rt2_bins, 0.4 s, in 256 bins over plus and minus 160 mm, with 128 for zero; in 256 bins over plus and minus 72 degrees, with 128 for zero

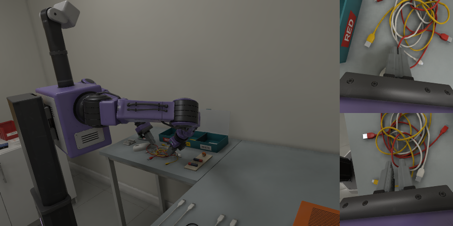R 466 -95 45, -6 64 -76, 100 10 0, 14. L 489 102 45, 16 -51 -85, -95 -30 0, 1. Base. Camera -226 -1012 573, 59 76 -26, 76 -64 -12

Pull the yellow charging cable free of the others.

0 128 127 133 128 128 128 218 128 128 128 128 128 128 255 128 128 128
